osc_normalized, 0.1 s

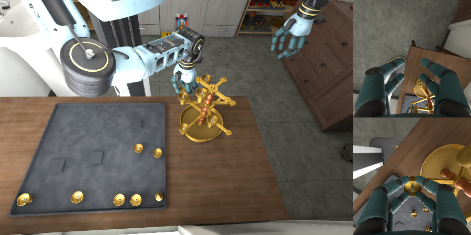R 322 27 169, 0 -1 -100, 100 9 0, 10, tips 19 -13 130, 19 14 130, -19 15 131, -19 -12 130. L 502 380 299, 0 0 -100, 88 -47 0, 32, tips 19 24 131, 19 -24 131, -19 -24 131, -19 24 131. Base. Camera 622 -321 686, -36 39 -85, 68 74 5

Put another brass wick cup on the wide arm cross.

[0.001, -0.001, -0.008, 0.000, 0.000, 0.000, 1.00, 0.000, 0.000, 0.000, 0.000, 0.000, 0.000, 0.000, 0.000, 0.000, 0.000, 0.000, 0.000, 0.000, 0.000, 0.000, 0.000, 0.000, 0.000, 0.43, 0.000, 0.000, 0.000, 0.000, 0.000, 0.000, 0.000, 0.000, 0.000, 0.000, 0.000, 0.000, 0.000, 0.000, 0.000]
